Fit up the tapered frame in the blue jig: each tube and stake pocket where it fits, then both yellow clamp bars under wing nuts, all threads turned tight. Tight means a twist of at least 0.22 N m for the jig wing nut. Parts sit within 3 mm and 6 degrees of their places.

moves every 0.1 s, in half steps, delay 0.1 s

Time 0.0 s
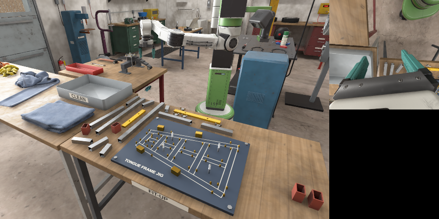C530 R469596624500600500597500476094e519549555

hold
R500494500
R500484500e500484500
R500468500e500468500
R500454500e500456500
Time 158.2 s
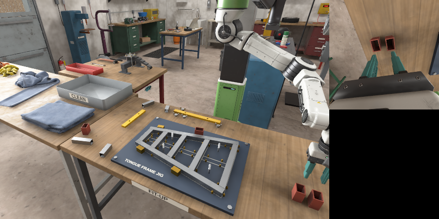C530 R633637365500600500413500548040e647566449

R512500474500502500500
R513502468
R512512472500502500500
R508518481
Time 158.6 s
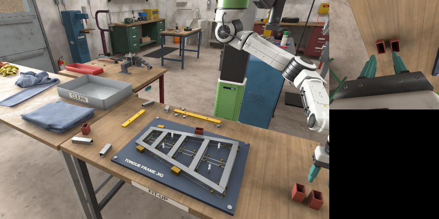C530 R635637360500600500413500549046e644564445

R503516490
R501510496
hold
hold
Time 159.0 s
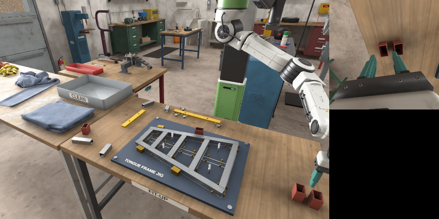C530 R636641357500600500413500550046e641565442

hold
R501510498
R500524494
R499540496
R499550498
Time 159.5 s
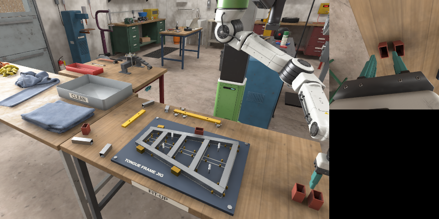C530 R636643357500600500413500550046e639566441

R501550498
R500540500
R500522500
R500510500
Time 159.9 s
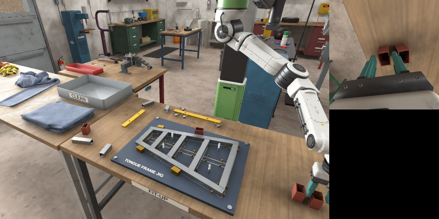C530 R636653356500600500413500550046e634569439

hold
hold
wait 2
R500498500500500500460
R500498500500500500460
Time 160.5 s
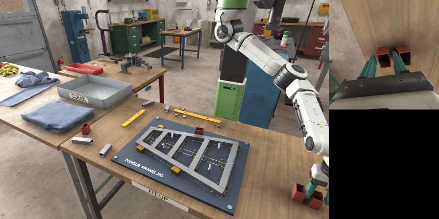C530 R636654356500600500413500550046e633570439

R500500500500500500460
R499500502500500500460
R499500502500500500467
hold
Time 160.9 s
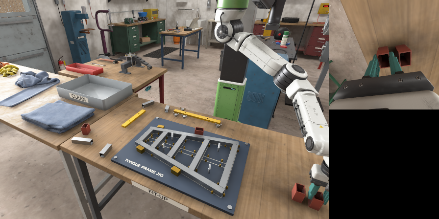C530 R636654356500600500413500550030e633570439

R500496500
R500486500
R500470500
R496444501500498500500
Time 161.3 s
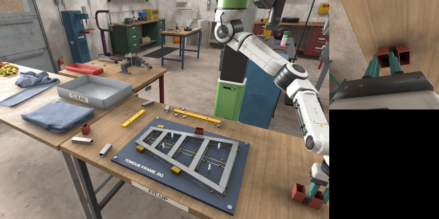C530 R636652356500600500413500550030e634570439

R486420504500494500500
R459414511500488500500
R432428520500478500500
R407454525500470500500
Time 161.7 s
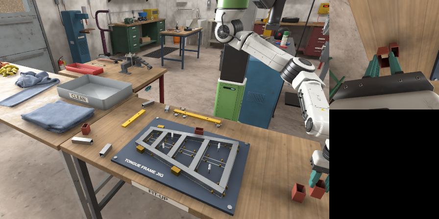C530 R630637358500600499410500544030e641564442

R395478530502466501500e497520510
R391494531502466501500
R391498531500466500500
R391498531500464500500
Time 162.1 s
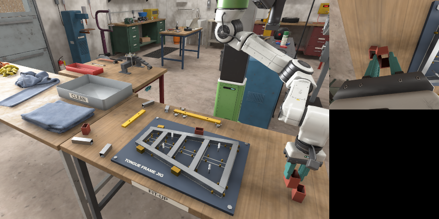C530 R612633363500600500403500525030e641567444

R391500531499464502500
R389500530499464502500
R391500531500464500500
R389498530500466500500
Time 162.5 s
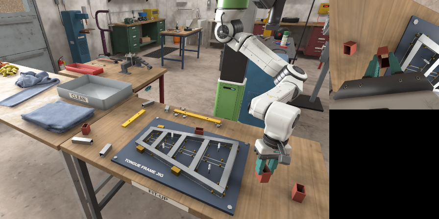C530 R587633370500600499400500496030e636572442

R391498531500466500500
R391498531500464500500
R391500531502464501500e439528482
R392500529499464502500e434528483
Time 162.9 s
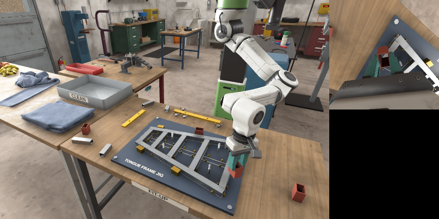C530 R564633376501600499404500471030e626577438

R391500531499464502500e432524484
R391498531500464500500
R391498531500466500500
R392500529500466500500
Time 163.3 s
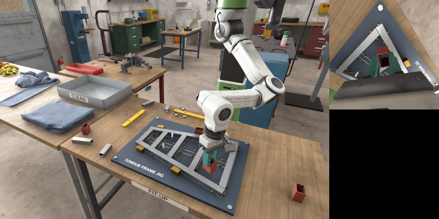C530 R541633382500600500415500448030e612582434

R394504529500466500500
R400512529500466500500
R409522526499470502500
R434530518499478502500
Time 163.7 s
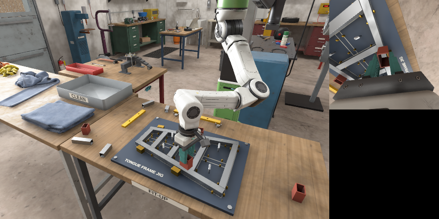C530 R520635388501600500429500429030e595584432

R461532512500488500500
R484522506498494499500
R493512502
hold
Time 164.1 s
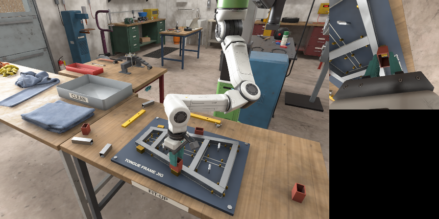C530 R512641390501600499436500423030e587586432

hold
hold
R501502502
R501506504
R501508504
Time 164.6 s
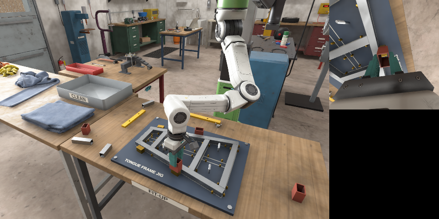C530 R512642391500600499436500423030e587587433

R500508500
R500512500
R499514502
R499518502
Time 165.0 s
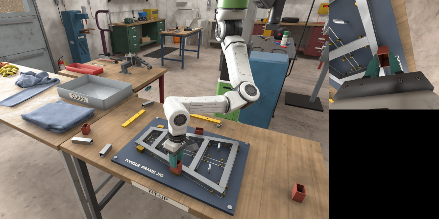C530 R512644391501600499436500423030e587588433

R500520500
R500520500
R500518500
R500512500
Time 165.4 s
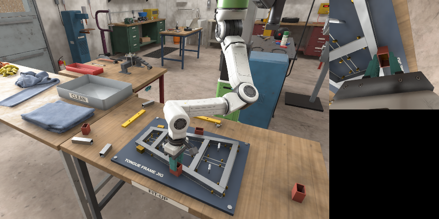C530 R512649391500600499436500423030e586589434

R500504500
hold
hold
R500502500500500500516
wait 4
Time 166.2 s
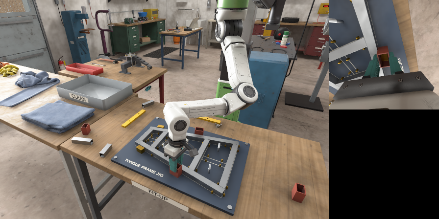C530 R512650391500600499436500424030e586589435

hold
hold
hold
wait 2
R500486500
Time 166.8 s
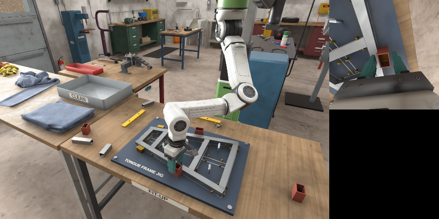C530 R512650391500600499436500423046e586590435

R504470501500502500500
R518448497500508500500
R536438492500514500500
R565450484502524501500
